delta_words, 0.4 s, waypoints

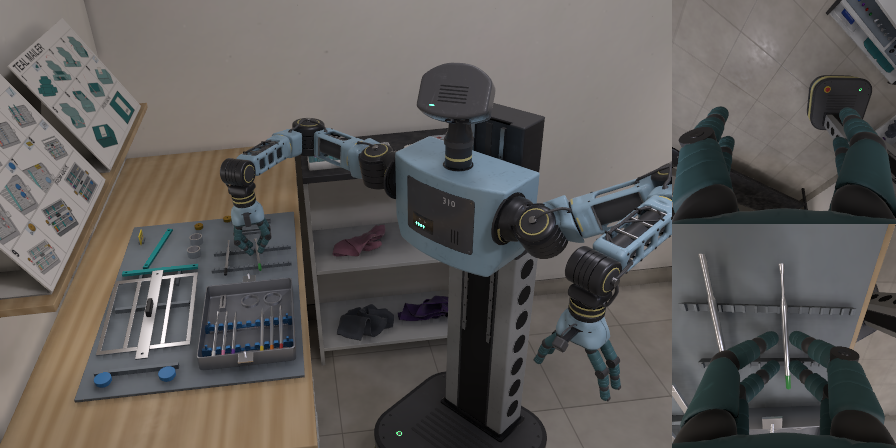R -275 926 1454, 6 100 1, 99 -6 14, 10, tips 19 -13 131, 19 13 131, -19 13 131, -19 -13 131. L 384 869 885, 0 100 0, -67 0 74, 112, tips 19 66 131, 19 -66 131, -19 -66 131, -19 66 131. Base. Camera 980, -3 51 86, 100 6 0

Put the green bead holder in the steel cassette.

R right 3 down 23 near 2 tipnear 2 ccw 3 close 1t500500500i500500500m500501500r500500500 L right 0 tipaway 0 B500500500
